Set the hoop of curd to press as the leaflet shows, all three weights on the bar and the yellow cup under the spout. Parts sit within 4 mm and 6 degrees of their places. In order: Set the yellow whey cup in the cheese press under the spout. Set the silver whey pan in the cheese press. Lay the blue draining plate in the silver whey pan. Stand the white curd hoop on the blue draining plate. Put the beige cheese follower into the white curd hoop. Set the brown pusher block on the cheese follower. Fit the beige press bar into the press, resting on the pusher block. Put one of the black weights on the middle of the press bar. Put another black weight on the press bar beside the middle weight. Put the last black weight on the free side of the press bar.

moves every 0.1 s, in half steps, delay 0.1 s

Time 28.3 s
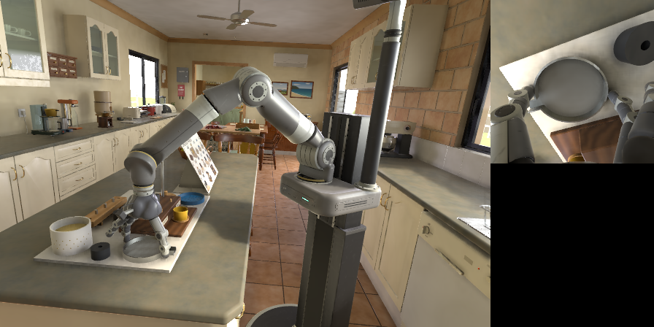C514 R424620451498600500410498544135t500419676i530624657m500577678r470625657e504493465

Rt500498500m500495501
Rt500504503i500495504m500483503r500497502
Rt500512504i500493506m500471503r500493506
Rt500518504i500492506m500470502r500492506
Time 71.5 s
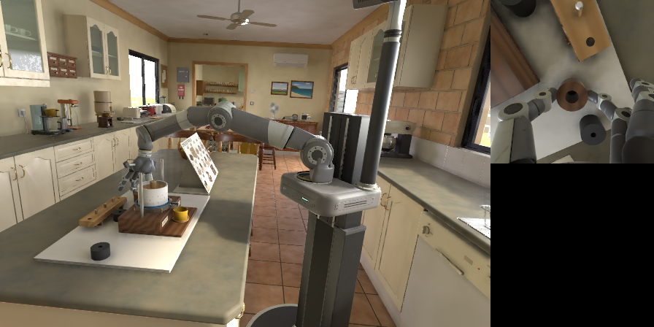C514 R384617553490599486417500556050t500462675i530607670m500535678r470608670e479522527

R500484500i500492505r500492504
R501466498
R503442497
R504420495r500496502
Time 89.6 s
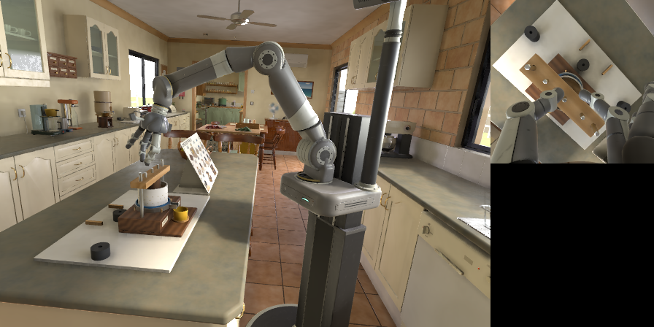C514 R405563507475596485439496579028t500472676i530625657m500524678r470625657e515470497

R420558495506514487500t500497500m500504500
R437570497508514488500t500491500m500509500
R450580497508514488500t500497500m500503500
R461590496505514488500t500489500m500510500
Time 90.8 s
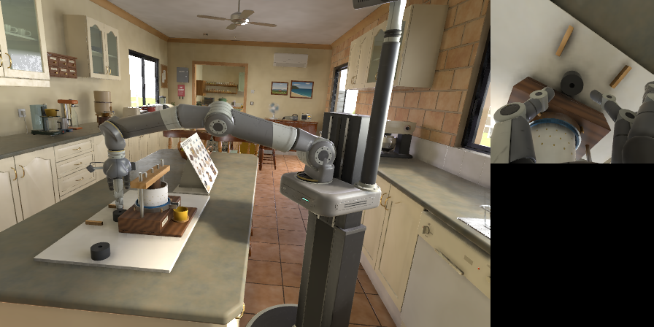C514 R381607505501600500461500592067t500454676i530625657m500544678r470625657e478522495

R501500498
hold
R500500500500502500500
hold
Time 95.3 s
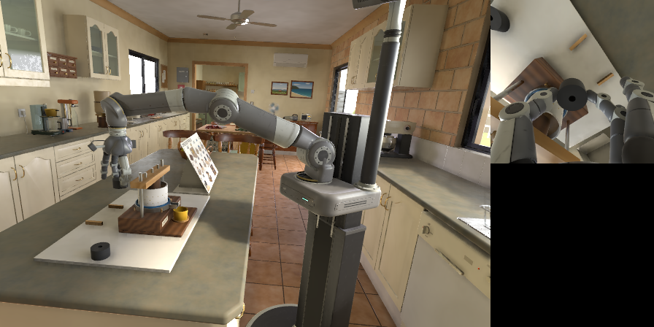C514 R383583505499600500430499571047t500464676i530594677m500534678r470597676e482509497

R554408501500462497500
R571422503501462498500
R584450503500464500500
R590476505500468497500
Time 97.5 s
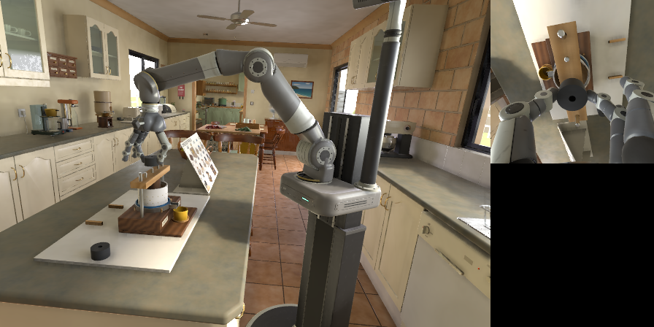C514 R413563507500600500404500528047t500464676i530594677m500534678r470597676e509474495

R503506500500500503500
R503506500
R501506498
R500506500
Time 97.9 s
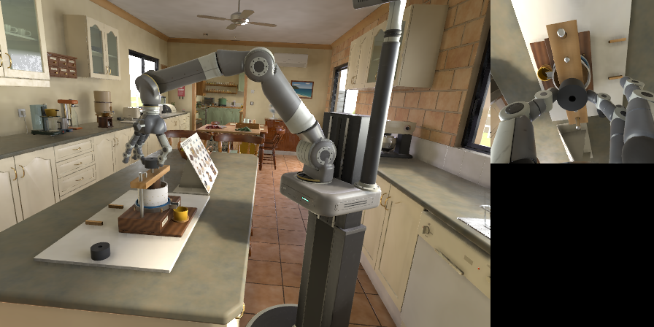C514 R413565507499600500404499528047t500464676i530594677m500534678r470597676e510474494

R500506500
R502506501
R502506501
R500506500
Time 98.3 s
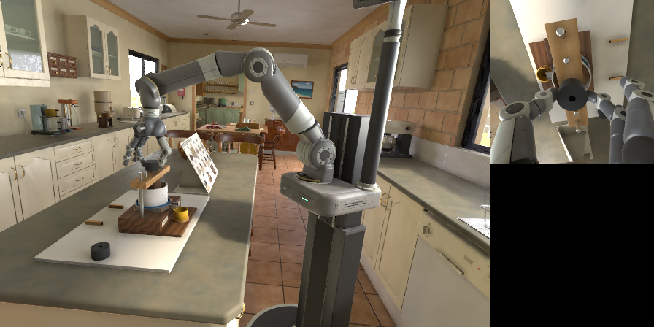C514 R413567507499600500404499528047t500464676i530594677m500534678r470597676e510474494

R501506498
R501506498
R501506498
R500506500
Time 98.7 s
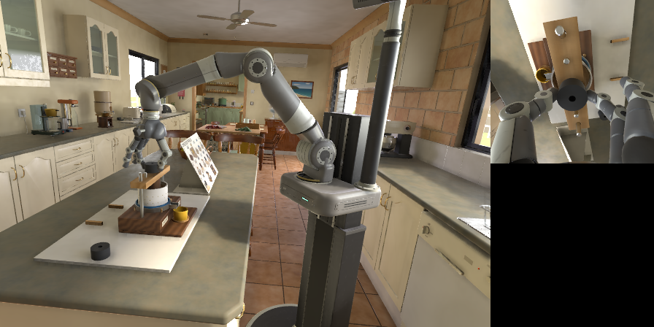C514 R413569507499600500404499528047t500464676i530594677m500534678r470597676e509475494

R502504501
hold
hold
hold
Rt500523493m500465487r500499500
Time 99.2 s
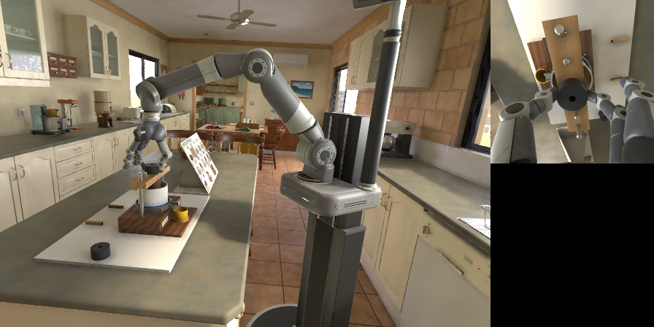C514 R413570507499600500404499528047t500464676i530594677m500534678r470597676e509475494

R500500500t500511497m500482495
Rt500499500m500500501r500501500
Rt500498500m500501500r500501500
Rt500497500m500502500
Rt500497500m500503500
Rt500494500i500510495m500507500r500509495
Ri500517491r500515491
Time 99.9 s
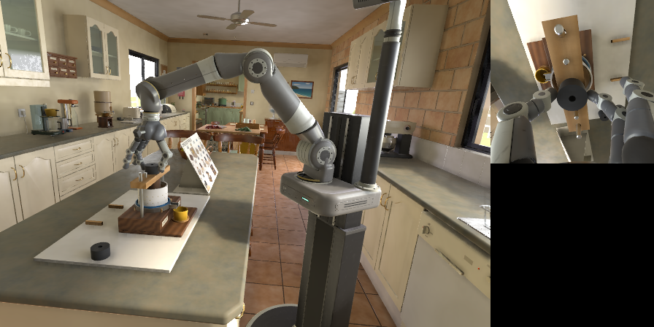C514 R413570507499600500404499528054t500460676i530595677m500537678r470597676e509475494

Ri500521487r500516490
Ri500519487m500501500r500514490
Ri500513490r500513490
R500488500i500509493r500510492
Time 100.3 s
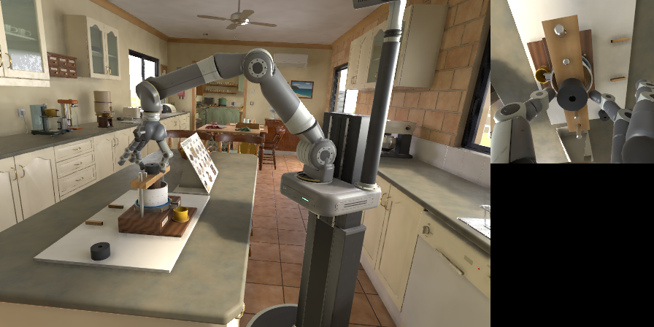C514 R413570507499600500404499528064t500456676i530618663m500543678r470615665e509475494

R500472500t500499500m500501500r500507494
R496450489t500498500m500502500
R492432472i500501499
R483444446498500499500i500501499
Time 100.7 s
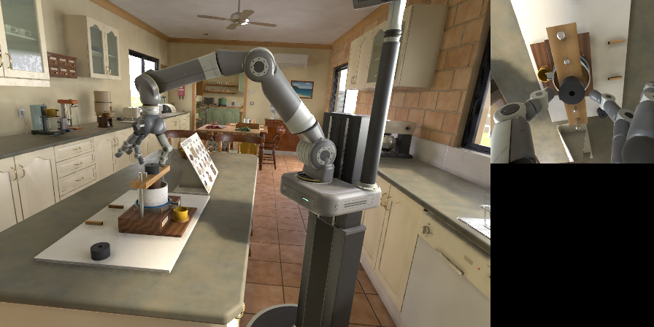C514 R413562505499600500404499528065t500455676i530624658m500543678r470624658e510474494

R473474417497500500500
R466504401497500500500
R466524398497500500500
R468534402497500500500
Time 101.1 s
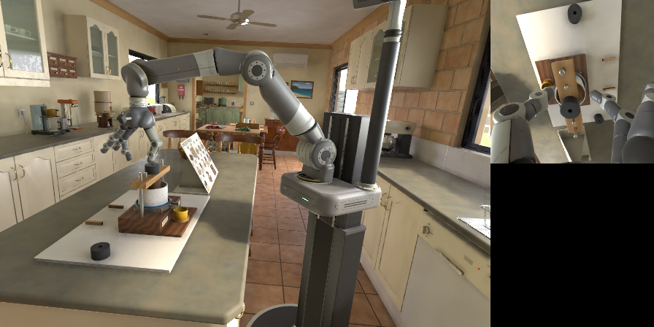C514 R407558487499600499404499528067t500454676i530625657m500544678r470624657e507477489

R468540405496500502500
R469546406496500502500
R471552407496498502500
R471560413496498502500
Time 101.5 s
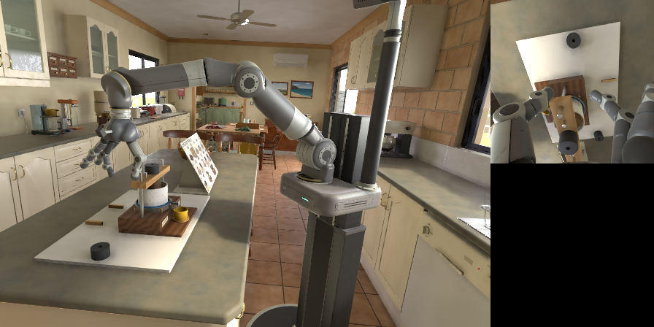C514 R401567466499600497404500528067t500454676i530625657m500544678r470624657e500487482

R472568421496500502500
R476576430496500502500
R479584438496500502500
R483592452496500502500
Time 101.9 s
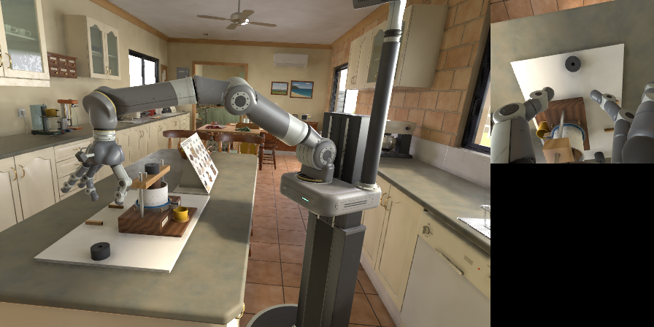C514 R395583448499600495404500528067t500454676i530625657m500544678r470624657e493501475

R487598466495500503500
R491590479
R495572490
R498546496
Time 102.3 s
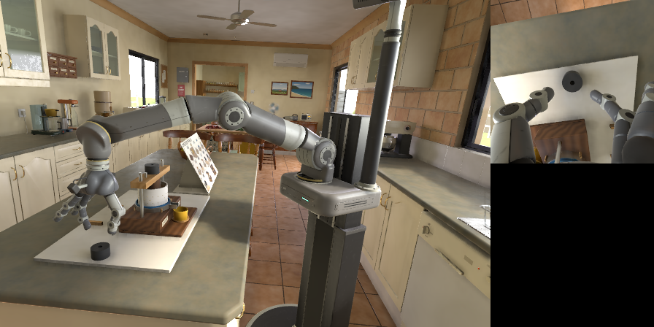C514 R393603441498600493404500528067t500454676i530625657m500544678r470624657e488512471

R500522500
hold
hold
R499502502
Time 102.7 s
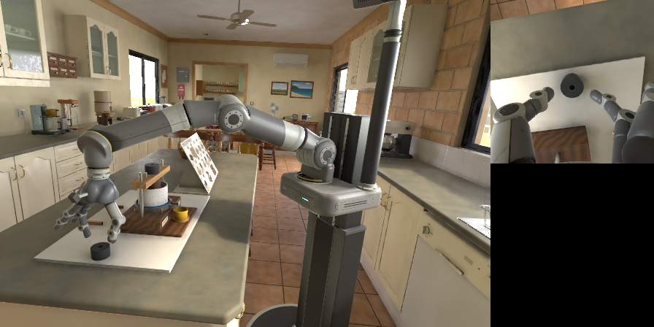C514 R393607441498600492404500528067t500454676i530625657m500544678r470624657e487515471

R500512500
R500524500
R500538500
R499548502
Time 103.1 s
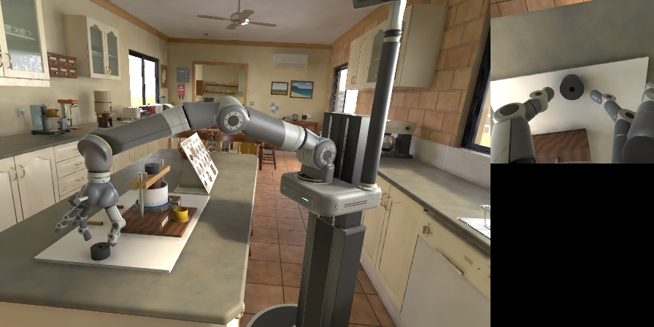C514 R393611441498600492404500528067t500454676i530625657m500544678r470624657e487516470

R499542502
R500528500
R500514500
hold
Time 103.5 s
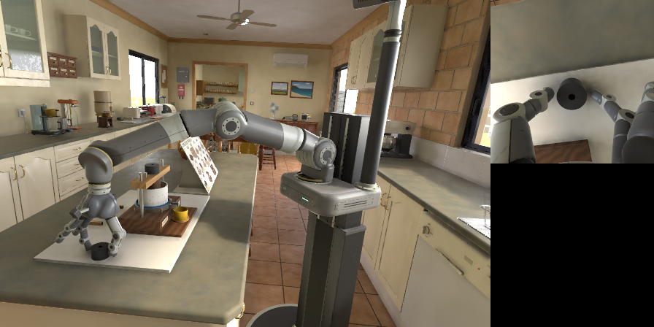C514 R393619441498600492404500528067t500454676i530625657m500544678r470624657e486520470

hold
Rt500504500m500496500
Rt500512500m500488500
Rm500488500
Rt500512500m500488500
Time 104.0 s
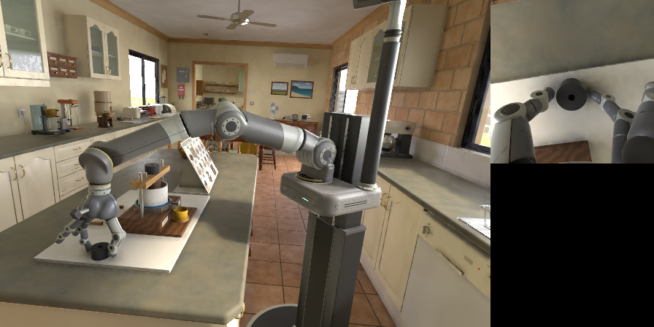C514 R393620441497600492404500528060t500457676i530625657m500540678r470624657e486520470

Rt500502500i500499501m500496499r500499501
Rt500510497i500496504m500483495r500495504
Rt500519494i500493506m500470489r500493506
Rt500524492i500492507m500465486r500492506
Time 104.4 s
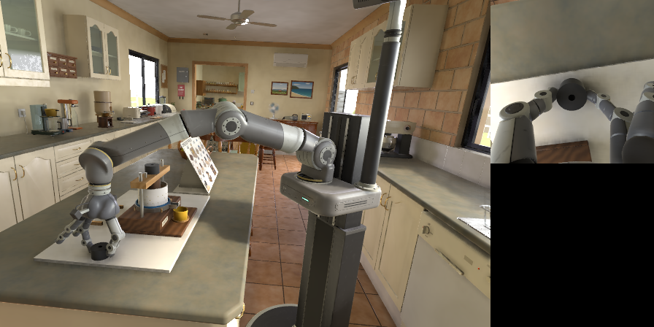C514 R393620441498600492404500528047t500463676i530623659m500533678r470622659e486520470

Rt500526492i500490507m500463486r500492506
Ri500493505r500492506
Ri500494504r500492505
Ri500492505r500492505
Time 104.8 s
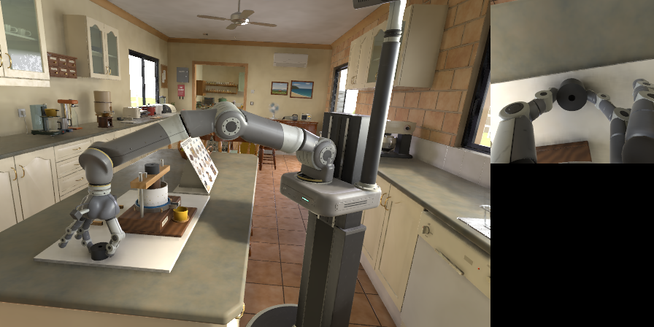C514 R393620441498600492404500528046t500464675i530611668m500533678r470612667e486520470

Ri500492505r500492505
Rr500492505
Ri500495503r500492505
R502488501r500492504
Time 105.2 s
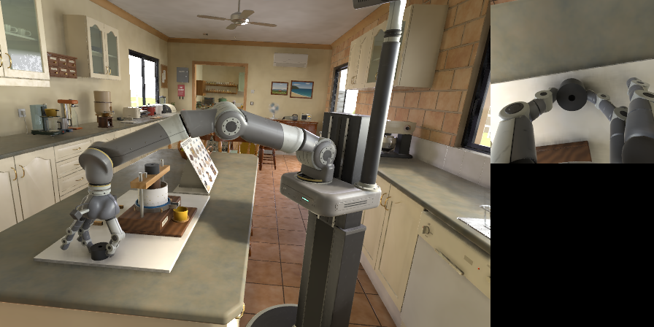C514 R393620441498600492404500528046t500464675i530603673m500533678r470603672e486520470

R502474501
R502448501
R500420503500498500500r500498501
R502402507500494500500
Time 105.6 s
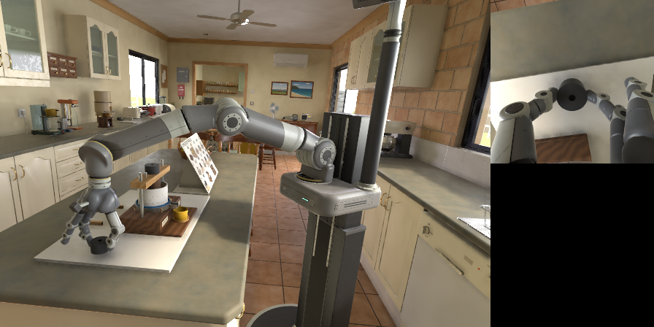C514 R393612441497600492404500528046t500464675i530601674m500533678r470596676e487517470

R505394512500494500500
R509394521498494499500
R512394526498492499500
R514398536501492498500
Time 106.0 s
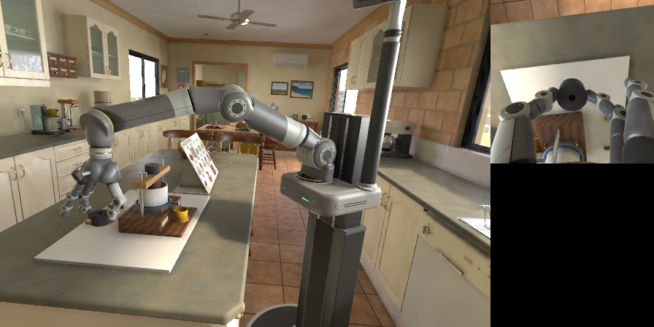C514 R394590445497600491403500523046t500464675i530601674m500533678r470595676e490506473

R518402541501494498500
R521408552501494498500
R527416564501492498500
R530428576498492499500
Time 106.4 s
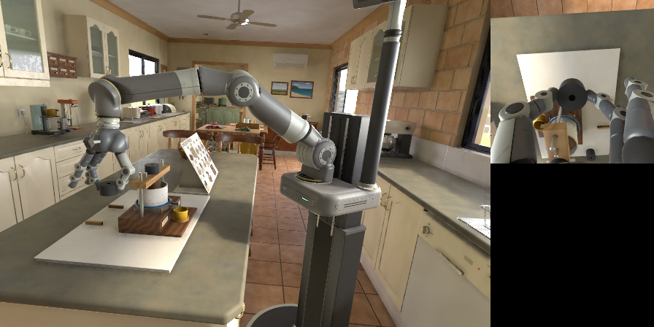C514 R398570455498600492402499518046t500464675i530601674m500533678r470595676e495495478

R534438584498494499500e535446530
R536448588501494498500e535452530
R537458589501494498500
R536472593501494498500
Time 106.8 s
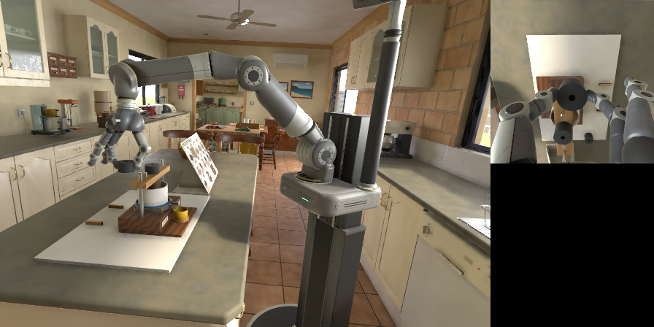C514 R405558473498600491401499512046t500464675i530601674m500533678r470595676e504482486

R536490593501494498500
R530512573501494498500
R518532544501496498500
R507534516
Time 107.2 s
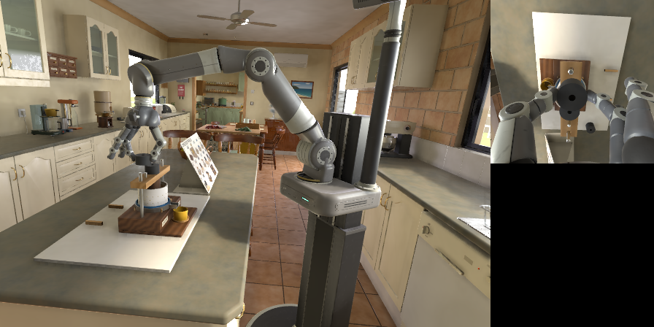C514 R412558491499600491400499508046t500464675i530601674m500533678r470595676e510474494

R502522504
hold
hold
hold
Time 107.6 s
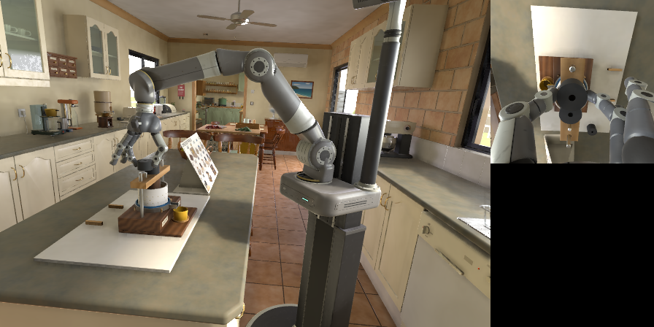C514 R412562492499600491400500508046t500464675i530601674m500533678r470595676e509475494

R500498500
hold
R503500500
R501504498500500503500
R501506498
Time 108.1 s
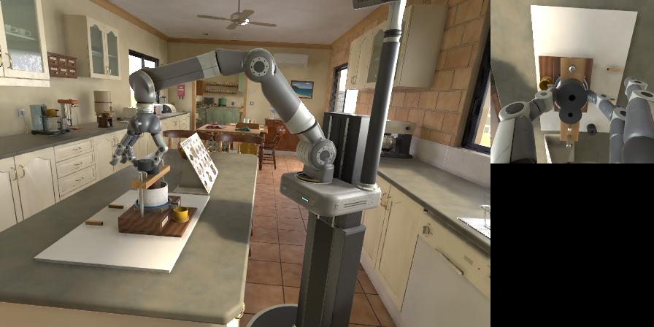C514 R412563492499600492400500508046t500464675i530601674m500533678r470595676e510475494

R502506501
R502506501
R502506501
R501506498
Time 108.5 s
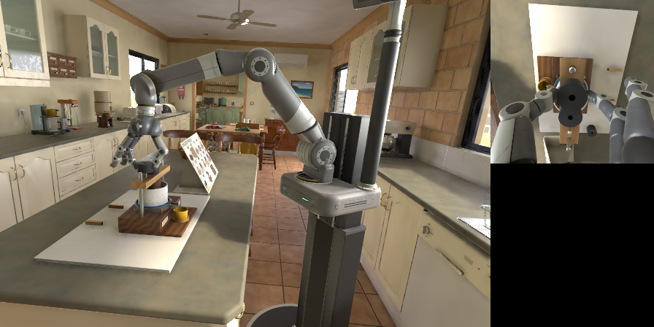C514 R412565492498600492400499508046t500464675i530601674m500533678r470595676e510474494

R500506500
R500506500
R502506501
R502506501
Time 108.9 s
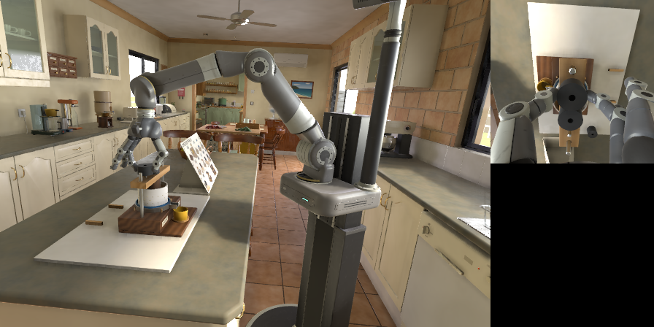C514 R412567492498600492400499508046t500464675i530601674m500533678r470595676e509475494

R500506500
R500506500
R503506500
R503504500
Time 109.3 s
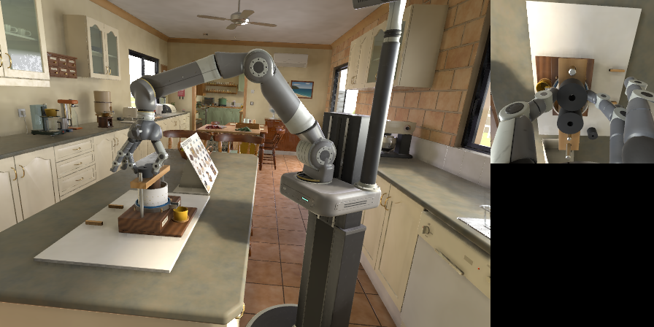C514 R412569492498600492400499508046t500464675i530601674m500533678r470595676e509475494

hold
R500498500
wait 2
R502502501t500518495m500473491
Rt500505499m500492498
Rt500499500m500501500
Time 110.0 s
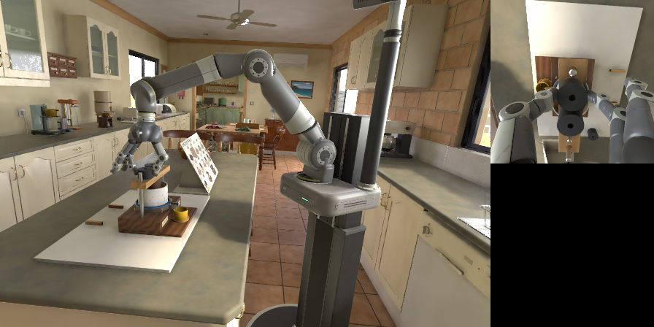C514 R412570492498600492400499508046t500464675i530601674m500533678r470595676e509475493

R500500500t500498500m500502500
Rt500496500m500502500
Rt500495500i500502499m500504500r500502499
Rt500492500i500512492m500508500r500515492
Rt500495500i500517488m500506500r500519489
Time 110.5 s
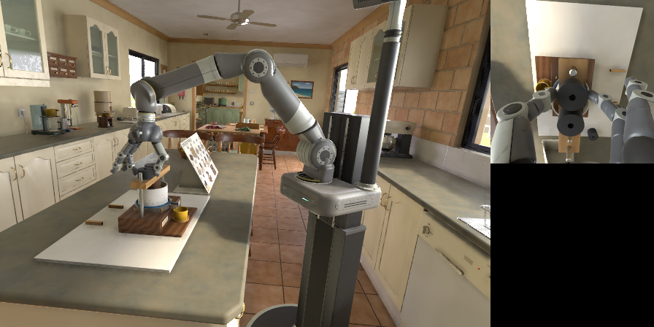C514 R412570492498600492400499508055t500459676i530602674m500538678r470596676e509475493

Ri500517488r500519488
Ri500513490r500516489
R500496500i500508494r500511491
R500482500i500504496r500507494
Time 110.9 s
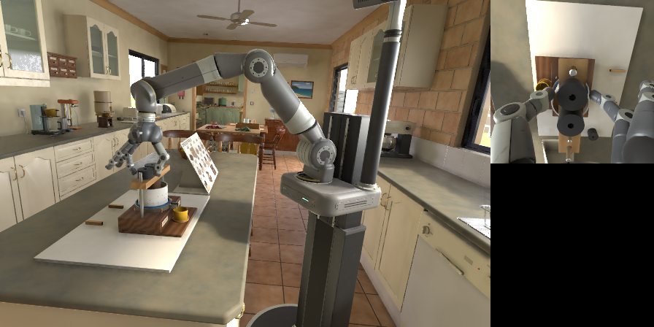C514 R412570492498600492400499508063t500456676i530621660m500543678r470619662e509475493

R499464507t500498500i500503498m500502500r500504497
R494448526502498501500
R484442550503496500500r500501499
R478456576507494498500
